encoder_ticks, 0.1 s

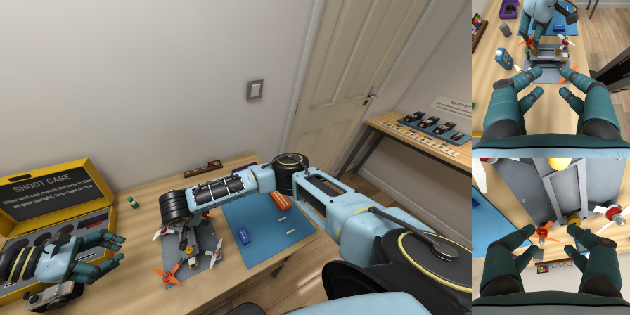R joints 70 17 -92 102 50 -92 18, 446 -14 905, 32 -12 -94, 37 93 1, 45, tips 19 -31 131, 19 31 131, -19 29 131, -19 -30 131. L joints 56 81 -73 113 131 -57 9, 395 194 989, -2 -79 -62, -100 2 0, 26, tips 19 21 131, 19 -21 131, -19 -21 131, -19 21 131. Torso joints 748. Base. Camera 130 -33 1456, 67 -32 -67, -42 -91 0
2845,2241,998,3206,2618,1003,2257,45,19,-31,131,19,31,131,-19,29,131,-19,-30,131,2684,2966,1213,3335,3539,1404,2152,26,19,21,131,19,-21,131,-19,-21,131,-19,21,131,748,0,0,2048

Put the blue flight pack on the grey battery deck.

2826,2392,1004,3334,2668,1049,2163,44,19,-31,131,19,30,131,-19,29,131,-19,-30,131,2684,2966,1213,3335,3539,1403,2152,25,19,21,131,19,-21,131,-19,-22,131,-19,22,131,748,0,0,2048
